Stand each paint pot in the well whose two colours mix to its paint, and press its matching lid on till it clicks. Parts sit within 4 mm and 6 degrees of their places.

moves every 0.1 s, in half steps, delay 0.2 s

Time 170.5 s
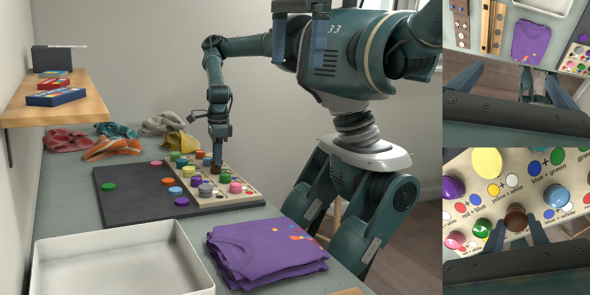C517 R498606554500600500484500599039e495521623 L532515425499600500463500593110e606465411

R500504500
R498510500
R498514500
R500516500
R500518500
R500520500
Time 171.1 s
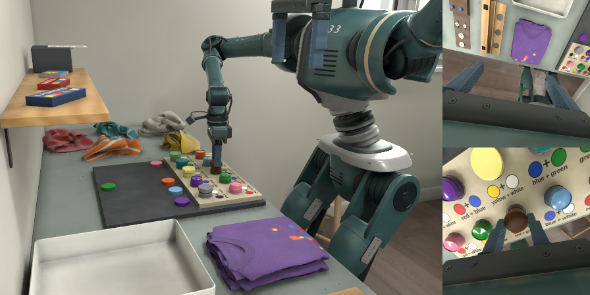C517 R498609554500600500484500599039e494522623 L532515425499600500463500593110e606465411

R500520500
R500524500
hold
R500522500
hold
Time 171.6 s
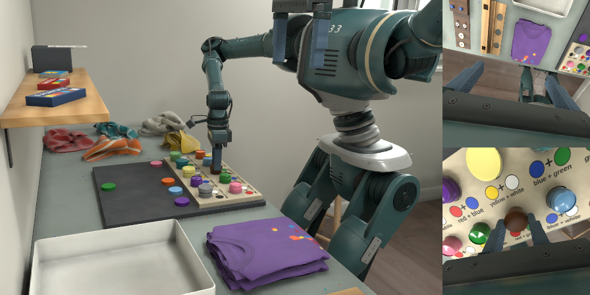C517 R498611554499600500484500599040e494523622 L533515425499600500463500593110e606465411

hold
R500510500
R500504500500500498510
R502502500500500498507
hold
R500500500
